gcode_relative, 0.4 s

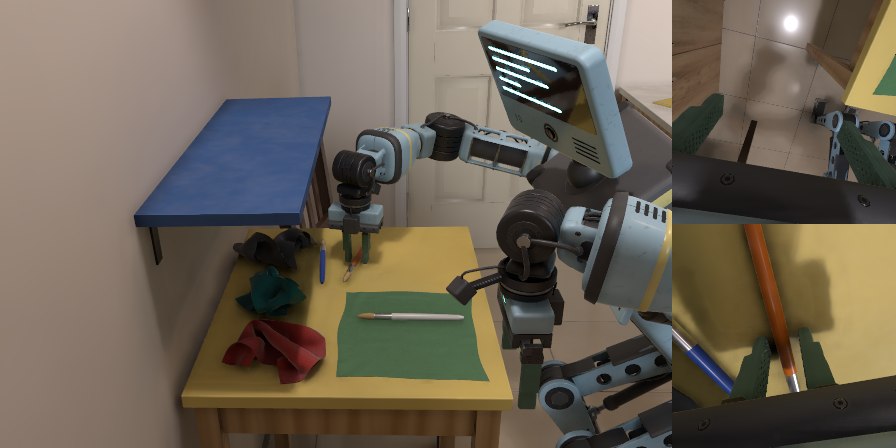R 625 -117 15, 0 0 -100, -97 24 0, 28. L 391 453 159, 0 0 -100, 0 -100 0, 110. Base. Camera 561 1156 715, 8 -90 -44, -100 -6 -5

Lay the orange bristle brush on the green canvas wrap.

T1 G91 G1 X0.2 Y0.5 Z-0.1 A0.0 B0.0 C0.0 S22.1
